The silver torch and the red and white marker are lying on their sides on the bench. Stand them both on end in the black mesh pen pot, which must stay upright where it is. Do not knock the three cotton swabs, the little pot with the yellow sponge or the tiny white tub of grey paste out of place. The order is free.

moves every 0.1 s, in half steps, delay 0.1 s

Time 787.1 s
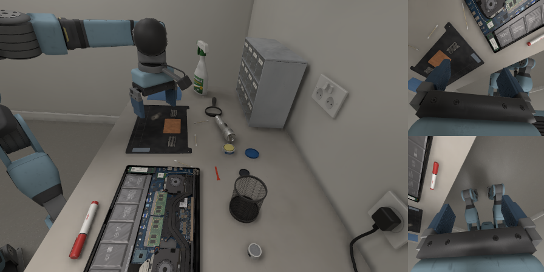C536 R401562286500600500431500427094e324530224 L471570379500600500431500427094e449538476

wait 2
L504500502500500500488
L514504509502504502500
L531510521504508504479
L551518534508514504500
L570524545510518506495
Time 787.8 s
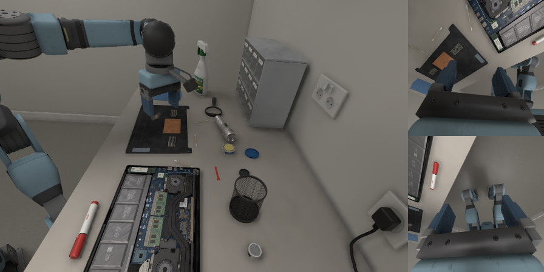C536 R401562286500600500431500427094e324530224 L476571383498600502428500431073e448538476

L580526553512520508500
L584528555514522507500
L586530555514522507500
L586532557512522508500
L586536557512522508500
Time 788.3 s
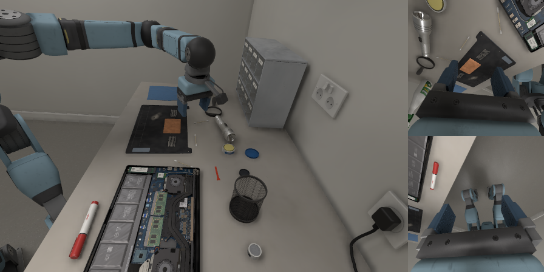C536 R401562286500600500431500427094e324530224 L499579397492599515416502447068e449540475

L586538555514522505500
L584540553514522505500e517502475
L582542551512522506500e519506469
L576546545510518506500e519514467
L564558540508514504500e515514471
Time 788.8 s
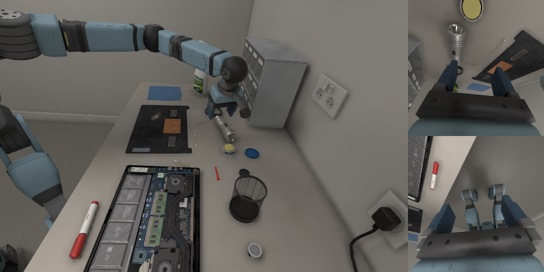C536 R401562286500600500431500427094e324530224 L522590412490595528406500465068e453542469

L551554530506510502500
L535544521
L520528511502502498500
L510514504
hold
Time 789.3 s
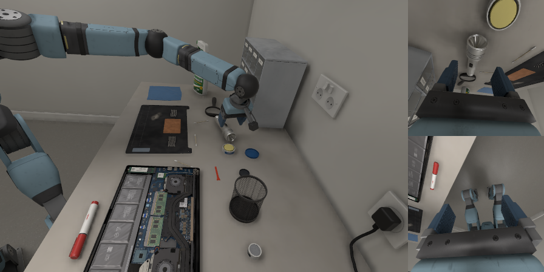C536 R401562286500600500431500427094e324529224 L532601419490594533404500471068e456545462

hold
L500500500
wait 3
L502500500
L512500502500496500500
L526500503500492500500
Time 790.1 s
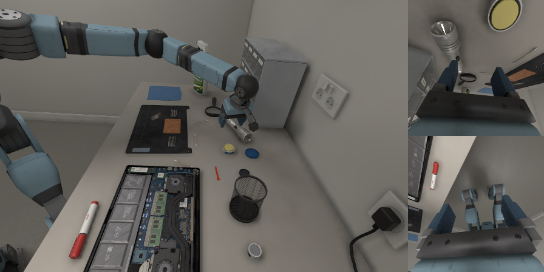C536 R401562286500600500431500427094e324529224 L532602419490594533404500471068e457546462

L542500504500490500500
L556500506500488500500
L554500506500488500500
L542500504500490500500
L526500503
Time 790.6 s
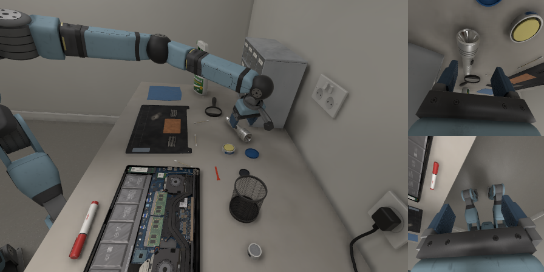C536 R401562286500600500431500427094e324529224 L544602420487594531408500461068e461548451

L512500500
L504500500
hold
hold
L500502500
L500508500
